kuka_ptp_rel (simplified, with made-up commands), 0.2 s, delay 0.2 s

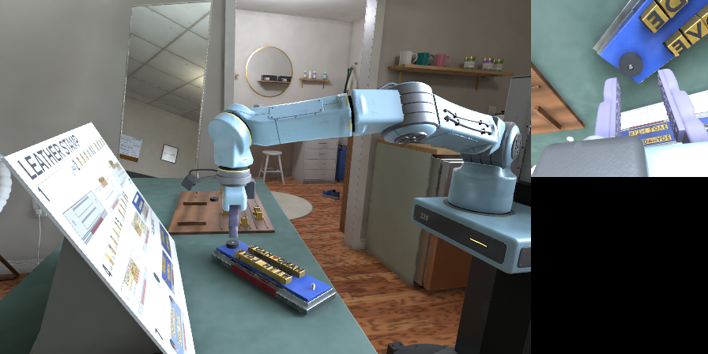R joints -27 78 -67 54 37 95 136, 744 63 68, 0 -1 -100, 11 99 -1, 34. Torso joints 525. Base. Camera 842 710 312, -24 -95 -21, -97 24 4

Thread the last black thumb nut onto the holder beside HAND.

PTP_REL {A1 0.00, A2 -0.19, A3 -0.02, A4 -0.01, A5 -0.20, A6 0.18, A7 -0.05}
